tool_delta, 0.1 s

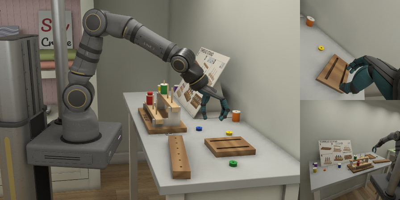R 211 347 1083, 0 100 1, 100 0 -5, 38, tips 12 14 105, 20 65 105, 5 65 105. Base. Camera 465, 0 26 97, 100 0 0

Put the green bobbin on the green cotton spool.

R433531526499499505500t500500500i500500500m500500500 B500500500
